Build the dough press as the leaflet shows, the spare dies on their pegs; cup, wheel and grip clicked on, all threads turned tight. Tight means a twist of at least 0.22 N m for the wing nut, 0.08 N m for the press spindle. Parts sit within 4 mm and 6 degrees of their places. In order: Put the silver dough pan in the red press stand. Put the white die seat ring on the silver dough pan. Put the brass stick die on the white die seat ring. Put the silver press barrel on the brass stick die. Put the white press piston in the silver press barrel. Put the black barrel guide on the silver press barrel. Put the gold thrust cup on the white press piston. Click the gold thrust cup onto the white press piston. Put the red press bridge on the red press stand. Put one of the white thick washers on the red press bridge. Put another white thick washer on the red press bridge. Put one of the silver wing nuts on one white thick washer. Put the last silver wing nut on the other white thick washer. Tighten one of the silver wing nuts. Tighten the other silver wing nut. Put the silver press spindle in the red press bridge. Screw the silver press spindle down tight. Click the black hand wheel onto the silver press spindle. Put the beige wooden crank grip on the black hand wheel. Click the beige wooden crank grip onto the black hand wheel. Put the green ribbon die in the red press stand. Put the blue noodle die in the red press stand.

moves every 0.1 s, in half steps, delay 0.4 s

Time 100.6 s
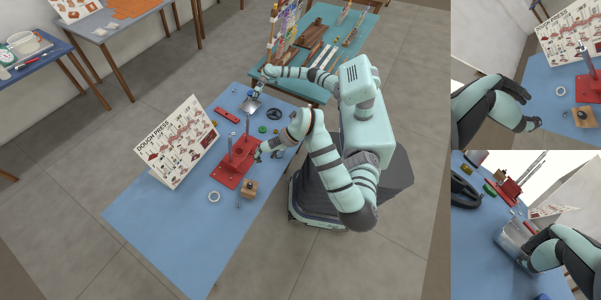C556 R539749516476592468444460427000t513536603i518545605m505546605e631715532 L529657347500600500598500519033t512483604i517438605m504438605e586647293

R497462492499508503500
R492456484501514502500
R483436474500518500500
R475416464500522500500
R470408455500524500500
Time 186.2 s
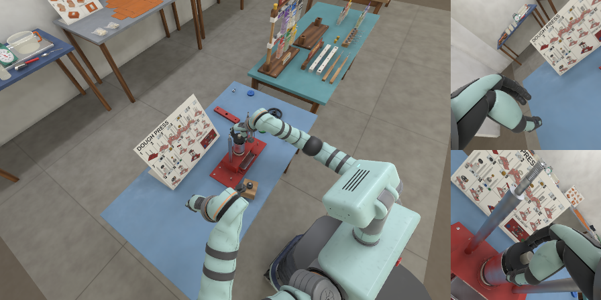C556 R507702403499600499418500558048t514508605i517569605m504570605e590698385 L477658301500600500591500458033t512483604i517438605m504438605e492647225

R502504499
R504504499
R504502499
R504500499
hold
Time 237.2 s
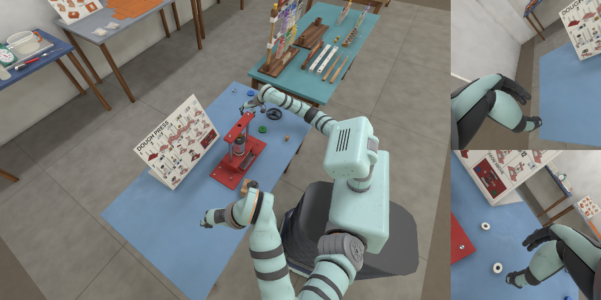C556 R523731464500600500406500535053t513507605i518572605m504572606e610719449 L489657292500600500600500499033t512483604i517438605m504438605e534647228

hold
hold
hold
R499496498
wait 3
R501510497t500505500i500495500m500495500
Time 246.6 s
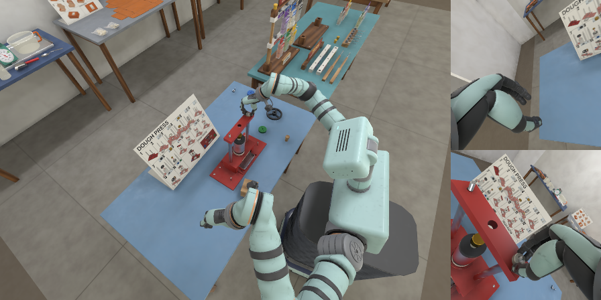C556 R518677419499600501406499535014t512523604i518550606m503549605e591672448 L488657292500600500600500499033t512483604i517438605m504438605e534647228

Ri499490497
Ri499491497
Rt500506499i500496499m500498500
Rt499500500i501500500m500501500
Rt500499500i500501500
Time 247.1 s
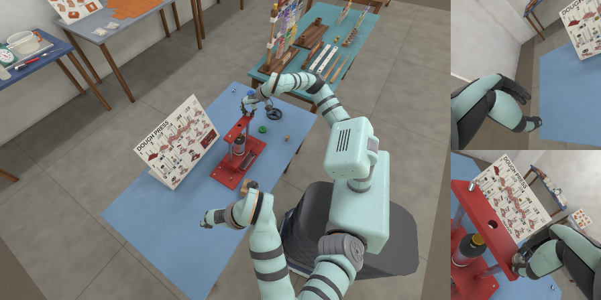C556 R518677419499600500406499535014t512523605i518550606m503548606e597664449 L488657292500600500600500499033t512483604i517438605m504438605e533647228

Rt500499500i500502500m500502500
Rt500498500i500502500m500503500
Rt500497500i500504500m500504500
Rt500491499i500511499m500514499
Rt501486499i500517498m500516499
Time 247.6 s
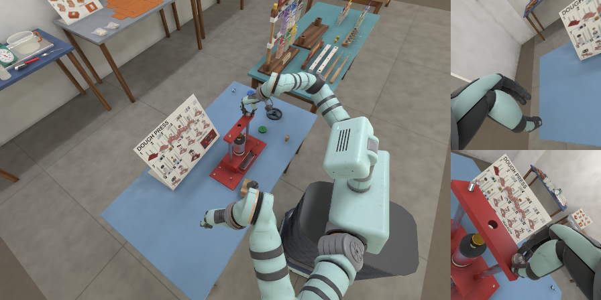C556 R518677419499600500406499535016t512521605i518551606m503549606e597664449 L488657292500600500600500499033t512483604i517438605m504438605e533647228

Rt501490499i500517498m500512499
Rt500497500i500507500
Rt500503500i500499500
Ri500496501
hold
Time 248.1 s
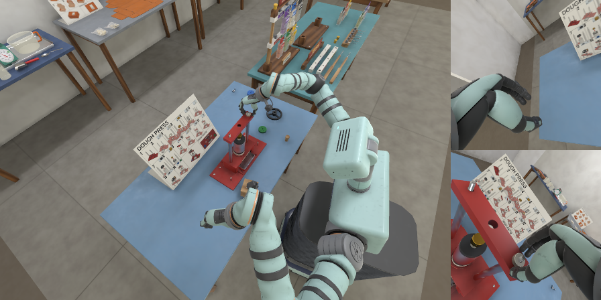C556 R518677419499600500406499535035t512514604i518561605m503561605e597664449 L488657292500600500600500499033t512483604i517438605m504438605e533647228

hold
R502488499i500499500
R504478499
R504472499
R503470501500498500500
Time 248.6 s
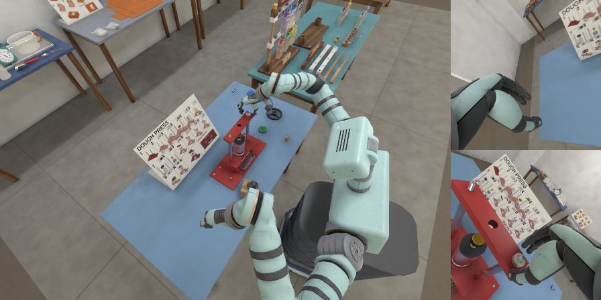C556 R518677419499600500406499535042t513512604i518567605m503566605e597664449 L488657292500600500600500499033t512483604i517438605m504438605e534647228

R503476508500494500500
R505486515500486500500
R505498532500478500500
R503510552500472500500
R495534561500468500500
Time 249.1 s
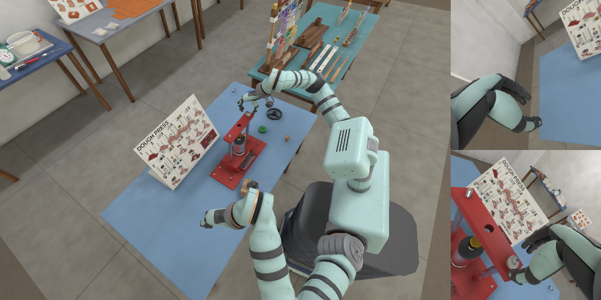C556 R518672419499600500406499534041t513513604i518566605m503566605e596662448 L488657292500600500600500499033t512483604i517438605m504438605e534647228

R485558562500468500500
R476576555500472500500
R471588546500478500500
R470594536500482500500
R470596529503486501500
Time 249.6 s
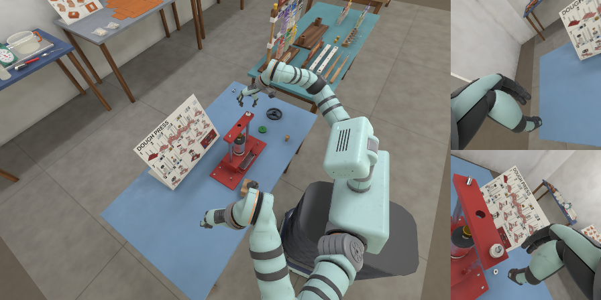C556 R518674430500600500401500512041t513513604i518566605m503566605e600668451 L489657292500600500600500499033t512483604i517438605m504438605e534647228

R472596524503490501500
R474598522500490500500
R475600519500492500500
R475602515501494502500
R480594511501496502500
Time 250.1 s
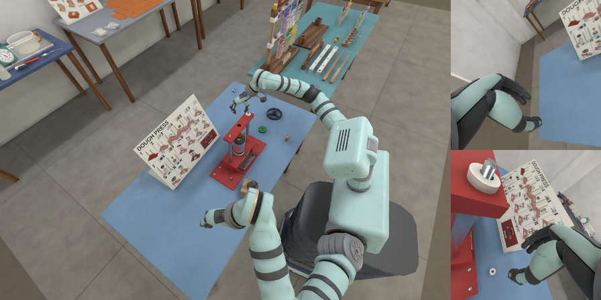C556 R509700442500600499400500491041t513513604i518566605m503566605e600684453 L488657292500600500600500499033t512483604i517438605m504438605e534647228

R488582508500496500500
R495562504
R500538500
R502518499
hold
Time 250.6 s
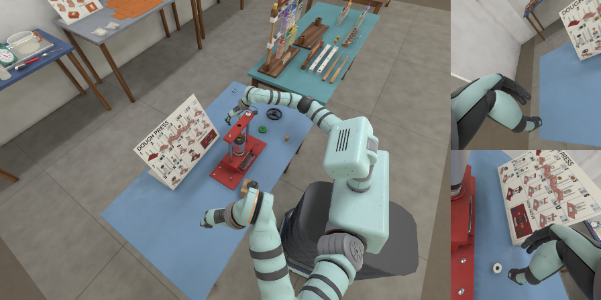C556 R502728447500600499401500484041t513513604i518566605m503566605e597700451 L488657292500600500600500499033t512483604i517438605m504438605e534647228

hold
hold
hold
hold
R501496497
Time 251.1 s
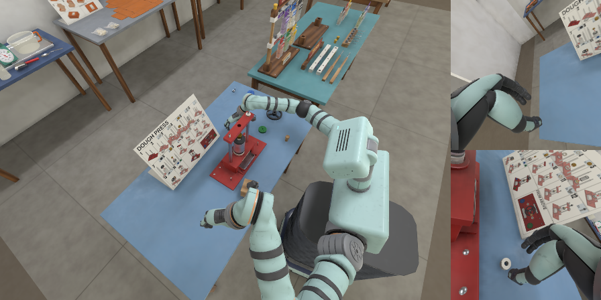C556 R501739448500600499401500483041t513513604i518566605m503566605e596705449 L488657292500600500600500499033t512483604i517438605m504438605e534647228

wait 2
R502498499
R502516499t500505500i500495500m501496500
R500534500
R500538500503498501500m500496500
R501532497t500504500i500496500m500496500
R501524497i500496500m500496500
R502518499t500503500i500496500m500496500
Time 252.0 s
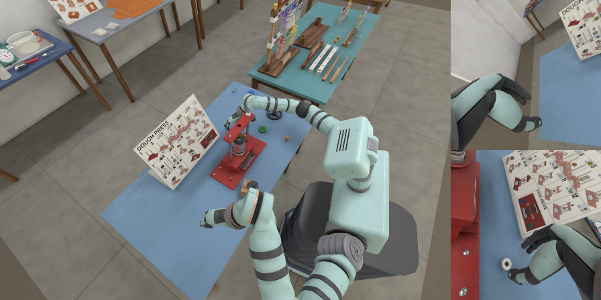C556 R501740448500600499401500483039t513513604i518565605m503566605e596706449 L488657292500600500600500499033t512483604i517438605m504438605e534647228

R502510499t500503500i500496500m500496500
R502504499t500503500i500496500m500496500
Rt499503500i500496500m500496500
R502500499t499504500i500496500m500496500
Ri500496500m500496500
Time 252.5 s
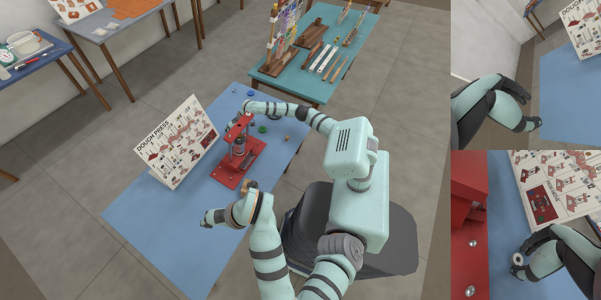C556 R501749448500600500402500482027t513519604i518558605m504559605e596710448 L488657292500600500600500499033t512483604i517438605m504438605e534647228

Rt500505500i500495500m500496500
Rt500501500i501500500m500496501
Rt500499500i500501500m500496501
Rm500495500
Rt500503499i500498499m500499499
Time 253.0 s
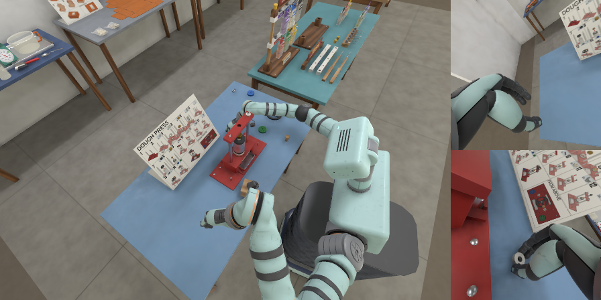C556 R501750448500600500402500482018t513522605i518553605m504552605e596710447 L489657292500600500600500499033t512483604i517438605m504438605e534647228

Rt501508499i500495499
Rt501512497i500493498m500499499
R502498499t501513497i499493498m500498499
R502488499i499493498m500497499
R502472499m500496499
R504444499500502500500i500492497
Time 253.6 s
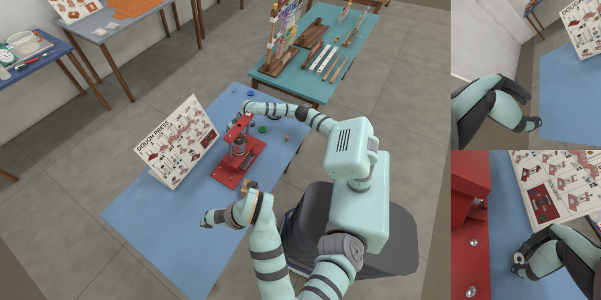C556 R500750448500600500402500482016t513522604i518552605m504549605e596710447 L489657292500600500600500499033t512483604i517438605m504438605e533647228

R508420497
R510402499500502500500
R512392498500502500500
R515388495500504500500
R515388489500504500500
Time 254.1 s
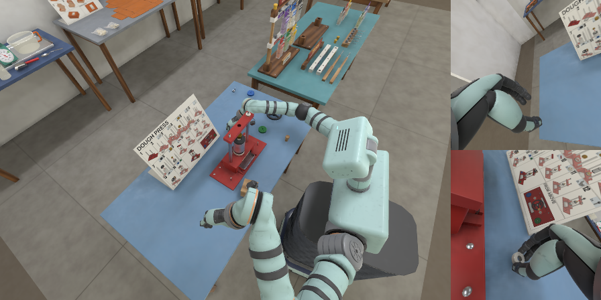C556 R501744448500600500401500483013t513524604i518552605m503548605e596708448 L488657292500600500600500499033t512483604i517438605m504438605e534647228

R513388483500504500500
R511390475500506500500
R507394464500508500500
R502398457500510500500
R498402446500510500500
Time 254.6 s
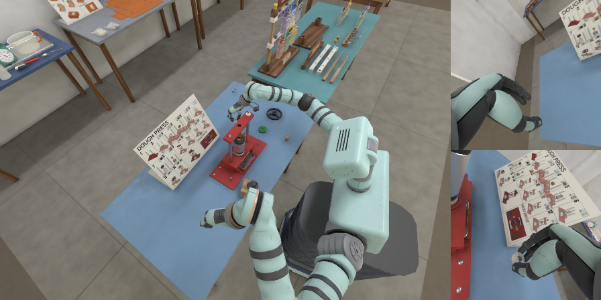C556 R504715447500600501401500486013t513524604i518551605m503548605e597693452 L488657292500600500600500499033t512483604i517438605m504438605e534647228

R492410433500512500500
R488420422500514500500
R486432414498516501500
R483444406498518501500
R481454401500520500500
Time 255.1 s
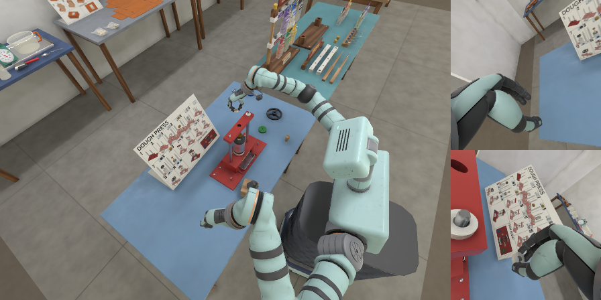C556 R504687436500600501400500494013t513524604i518551605m503548605e592678449 L488657292500600500600500499033t512483604i517438605m504438605e534647228

R482466396500522500500
R486476395501522502500
R493488403501524502500
R498498420498524501500
R502502451498518501500
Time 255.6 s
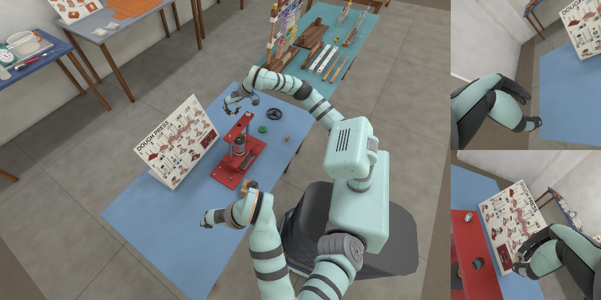C556 R499670412500600501401500511013t513524604i518551605m503548605e580663438 L488657292500600500600500499033t512483604i517438605m504438605e534647228

R504504480498512501500
R504510494498506501500
R504514501
R503508503500500500500
R503502501
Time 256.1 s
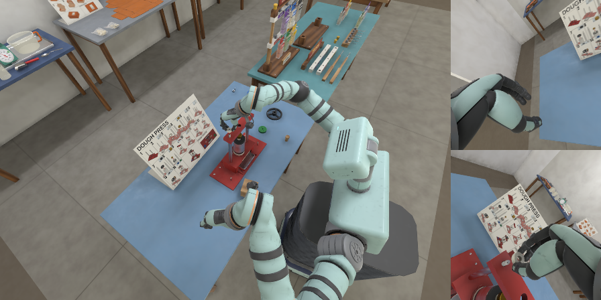C556 R497667388500600501405500531013t513524604i518551605m503548605e571654426 L488658291500600500600500499033t512483604i517438605m504438605e534647228

Ri499493498m500496497
hold
hold
hold
hold
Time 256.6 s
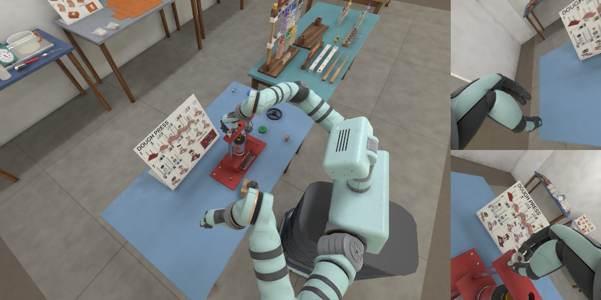C556 R497670388500600501406500534013t513524604i518551605m503548605e571654426 L488658292500600500600500499033t512483604i517438605m504438605e534647228

R505498503
hold
hold
hold
R503500503m501497499
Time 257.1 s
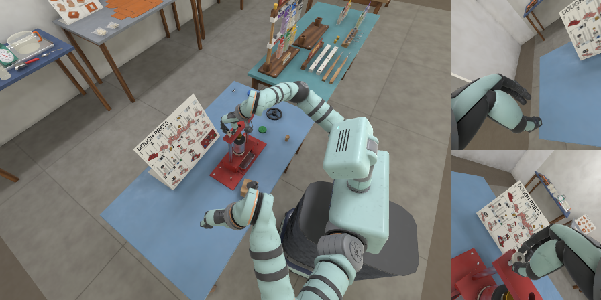C556 R497670388500600501406500534013t513524604i518552605m503548604e571654426 L488658292500600500600500499033t512483604i517438605m504438605e534647228

R502504506497502499500
R502504506
R503504503498500501500
R504504501
R504504499
R502504499
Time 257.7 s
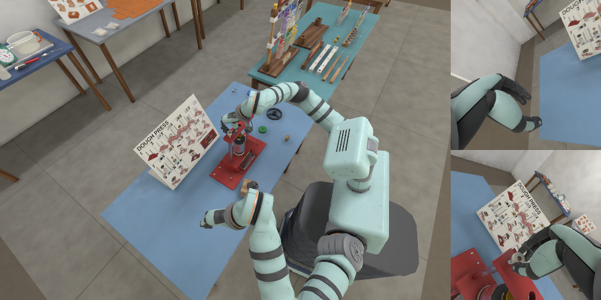C556 R497671388500600500406500535013t513524604i518552605m504548604e571655426 L488658292500600500600500499033t512483604i517438605m504438605e534647228

R503504501
hold
hold
hold
R504502501
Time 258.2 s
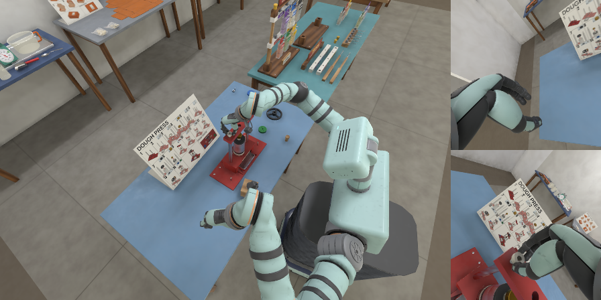C556 R497673388500600499406500535013t513524604i518552605m504548604e571656427 L488657292500600500600500499033t512483604i517438605m504438605e534647228

R504506501
R503508501
R503508501
R503506501
R503504501
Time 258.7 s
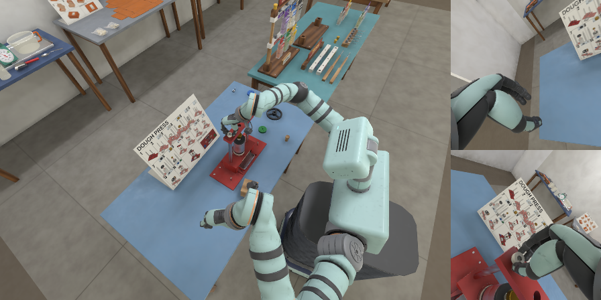C556 R497674388500600499406500534013t513524604i518552605m504548604e572657428 L488658292500600500600500499033t512483604i517438605m504438605e534647228

hold
hold
Rt500508498i500494498m500498499
Rt500503500i500498500m500499500
Rt500499500i500501500m500501500
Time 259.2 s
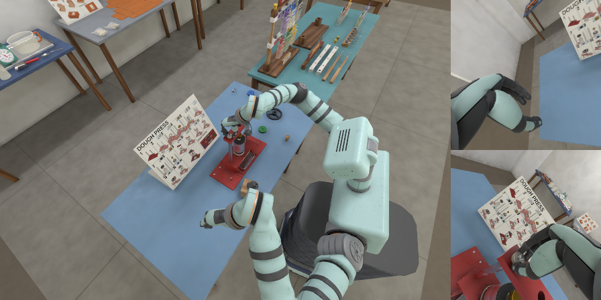C556 R497677389500600499406500535013t513524604i518552605m504548604e571658428 L488657292500600500600500499033t512483604i517438605m504438605e534647228

Rt500499500i500502500m500501500
Rt500498500i500502500m500502500
Rt500498500i500503500m500503500
Rt500494500i500507500m500508500
Rt500491500i500511500m500512501
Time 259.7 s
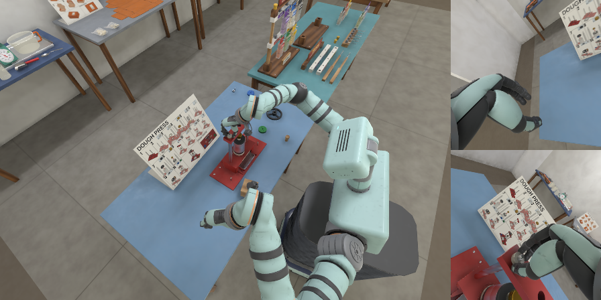C556 R497677389500600499406500535016t513522605i518552605m504549605e571658428 L488658292500600500600500499033t512483604i517438605m504438605e534647228

Rt500494500i500511500
Rt500499500i499509500m500506500
Ri500502500
Ri500498500
hold
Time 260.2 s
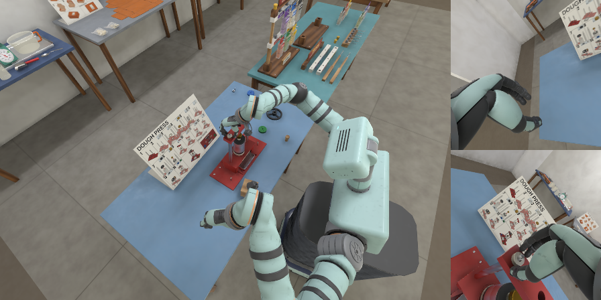C556 R497677389500600499406500534031t512516605i518561605m504558605e571658428 L488658292500600500600500499033t512483604i517438605m504438605e534647228

Ri500497500
R504494501
R504486501i500499500
R502478499
R502472499
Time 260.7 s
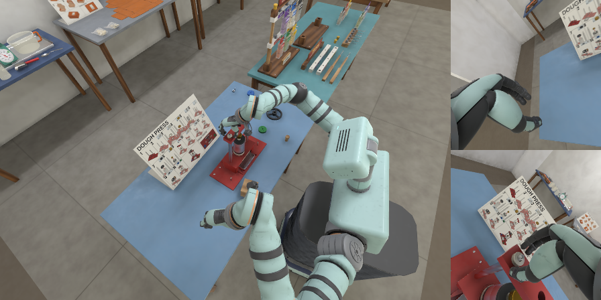C556 R497677389500600499406500534035t513516605i518564605m504562605e571658428 L488657292500600500600500499033t512483604i517438605m504438605e534647228

R503468501
R503474509500504500500
R501482521500508500500
R495484540500514500500
R486488560501520502500
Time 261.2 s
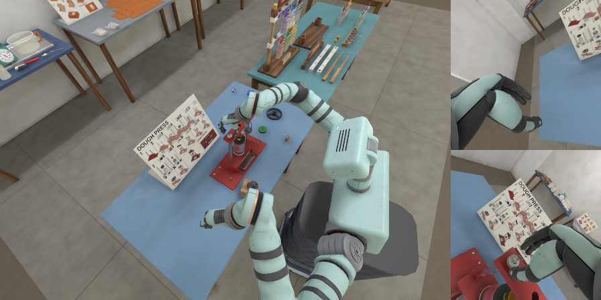C556 R497672388500600499406501534034t513516605i518563605m504562605e571656427 L488658292500600500600500499033t512483604i517438605m504438605e534647228

R478506573503524501500
R474528579502526499500
R474548574500526500500
R478560567501524502500
R484558554503518501500
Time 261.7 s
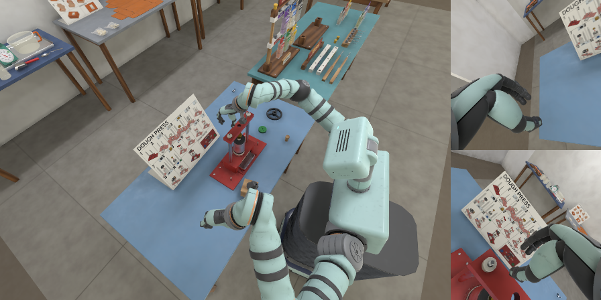C556 R494669399500600499411500546034t513516605i518563605m504562605e573653427 L488657292500600500600500499033t512483604i517438605m504438605e534647228

R493550541503512501500
R499534528501508502500
R501518516
R502506506
R503500501
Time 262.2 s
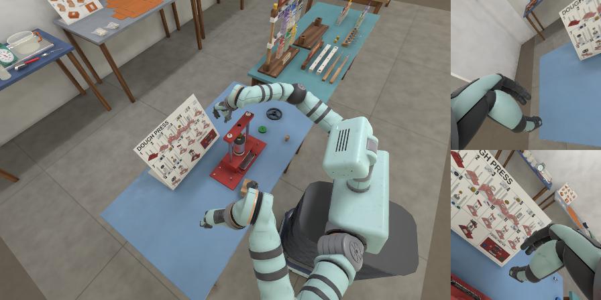C556 R487683417500600500423500564034t513516605i518563605m504562605e572661430 L488658292500600500600500499033t512483604i517438605m504438605e534647228

R502498499
hold
hold
hold
B501497500
B503489500
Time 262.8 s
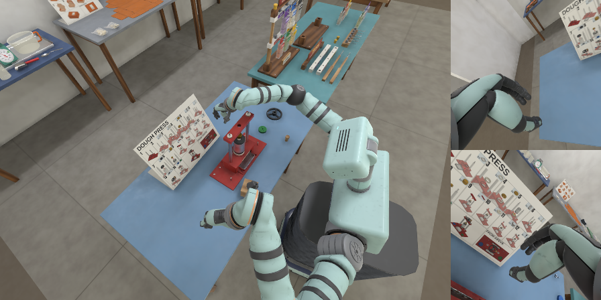C556 R487688420500600500425500566034t513516605i518563605m504562605e572664432 L488658292500600500600500499033t512483604i517438605m504438605e534647228

B506478500
B508466499
B511456499
B513448499
B515443499
B515441499
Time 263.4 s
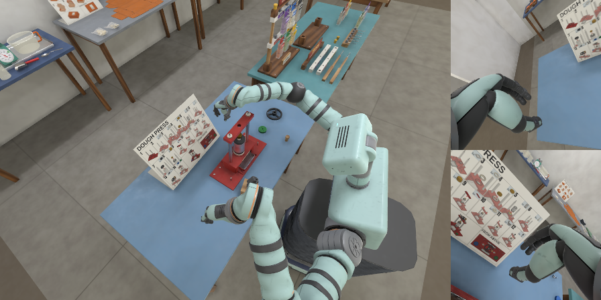C556 R488687426500600501425499566034t513516605i518563605m504562605e573664437 L489658297500600501600500499033t512483604i517438605m504438605e534647233

B515440499
B515441498
B514446498
B512452499
B510460499
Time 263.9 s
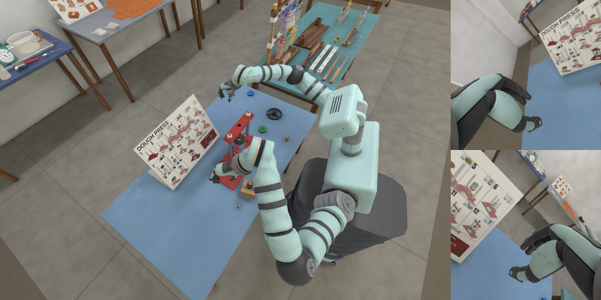C556 R493688459500600500425500566034t513516605i518563605m504562605e578664467 L494658331500600500600500498033t512483604i517438605m504438605e538647263

B508471499
B505483500
B501493500
hold
hold
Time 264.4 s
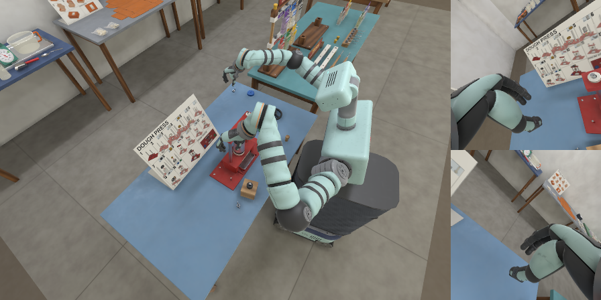C556 R498688488500600500425500566034t513516605i518563605m504562605e583664497 L498657360500600500600500498033t512483604i517438605m504438605e542647292

hold
hold
hold
hold
hold
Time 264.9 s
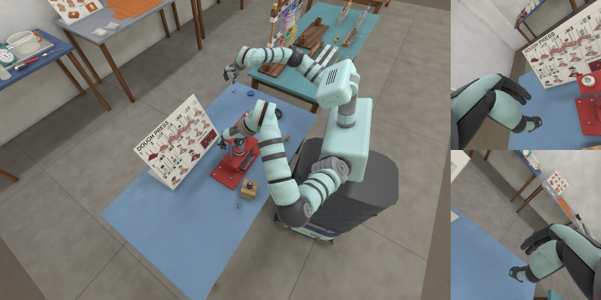C556 R498687490500600500425500566034t513516605i518563605m504562605e584664501 L499657361500600500600500498033t512483604i517438605m504438605e543647297

R504502507
R506512517
R506526532
R507536546
R509546563
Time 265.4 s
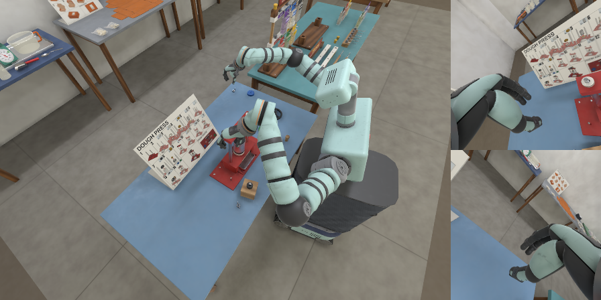C556 R498688490500600500425500566034t513516605i518563605m504562605e584664501 L499657362500600500600500498033t512483604i517438605m504438605e543647297

R512556572
R513560576
R511560576
R510560575
R510562573
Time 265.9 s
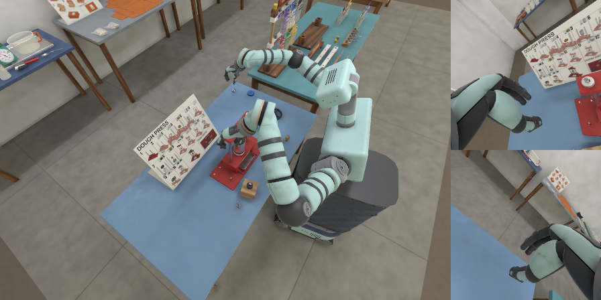C556 R499698503500600500425500566034t513516605i518563605m504562605e587670506 L498658362500600500600500498033t512483604i517438605m504438605e543647297

R509564571
R511566570
R510566566
R510564560
R508556550
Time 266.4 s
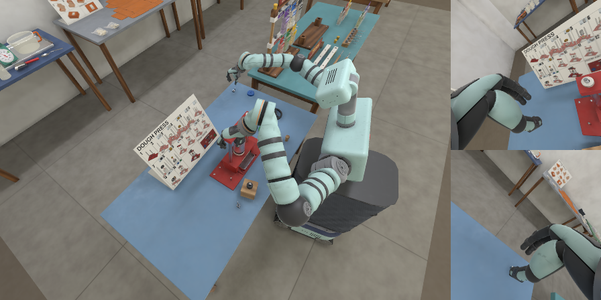C556 R502717524500600500425500566034t513516605i518563605m504562605e594680513 L499657362500600500600500498033t512483604i517438605m504438605e543647297

R506544536
R505528521
R503512509
R503502503
R504498499
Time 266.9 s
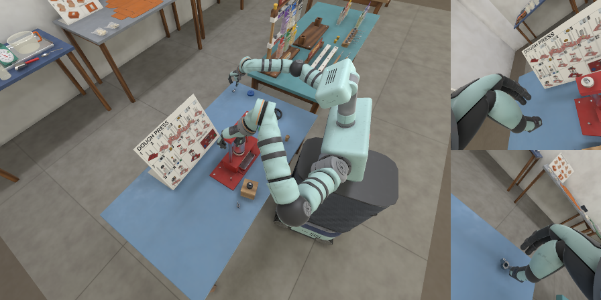C556 R504735541500600500425500566034t513516605i518563605m504562605e596689514 L499657362500600500600500498033t512483604i517438605m504438605e543647297

hold
hold
hold
hold
R501496497
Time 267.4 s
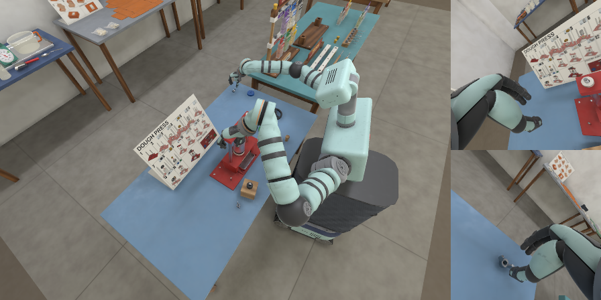C556 R504738543500600500425500566034t513516605i518563605m504562605e596692514 L499657362500600500600500498033t512483604i517438605m504438605e543647297

hold
R503496497
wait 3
R499522498t500505500i500495500m500495500
R499546496500498500500
R499546496t500505500i500495500m500495500
R502534499t500505500i500495500m500495500
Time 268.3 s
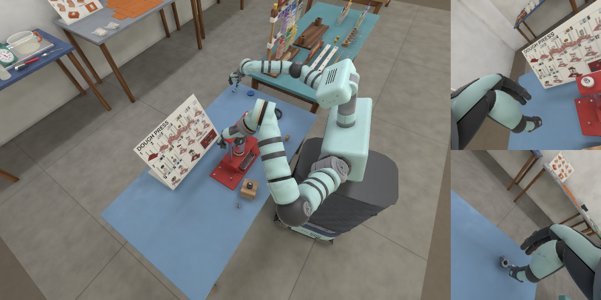C556 R504738543500600500425500566034t513516605i518563605m504562605e596692514 L499657362500600500600500498033t512483604i517438605m504438605e543647297

R501522497t500505500i500495500m500495500
R503512497t500505500i500495500m500495500e491502492
Rt500505500i500495500m500495500
Rt500505500i500495500m500495500
Rt500505500i500494500m500495500
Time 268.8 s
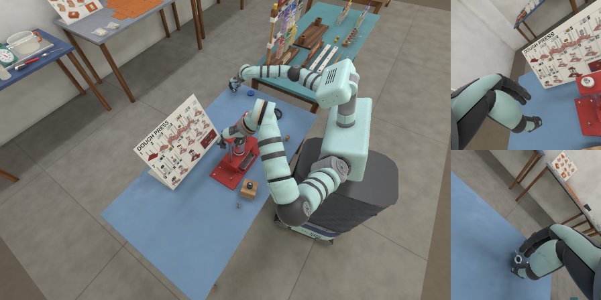C556 R503749543500600500425500566021t513522605i518556605m504556605e594697513 L498657362500600500600500498033t512483604i517438605m504438605e543647297

Rt500500499i500499500m500495500
Rt500504499i500497499m500500499
Rt501509497i500495498m500499499
Rt501513496i500493497
Rt501510497i499495498m500498499
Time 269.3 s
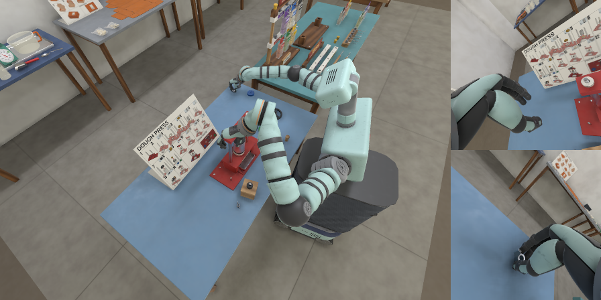C556 R503750542500600500425500566010t513527605i518550606m504549606e594696512 L499657362500600500600500498033t512483604i517438605m504438605e543647297

hold
hold
R502486499i500494498m500497499
R504478499500498500500
R503478497500496500500
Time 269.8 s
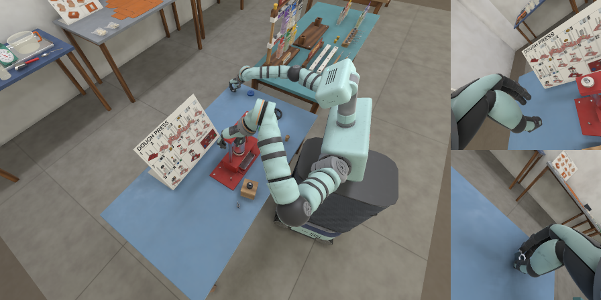C556 R503750542500600500425500566009t512528604i518550605m503550605e594696512 L499657362500600500600500498033t512483604i517438605m504438605e543647297

R502480493500494500500
R503470478500486500500
R502456461500480500500
R502442444500474500500
R502432430500470500500t502509498i499493498
